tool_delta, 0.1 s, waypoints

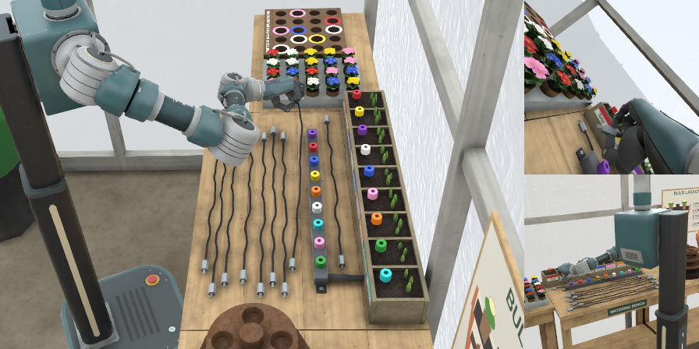R 71 1089 1509, 60 80 1, 70 -53 48, 3, tips 18 33 106, 18 58 107, 7 45 63, -10 43 56, -22 42 51. Base. Camera 1192, -2 67 74, 100 3 0

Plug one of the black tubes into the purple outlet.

R491508488490480485497t501509495i502493497m500500500r500500500l500500500 B500500500
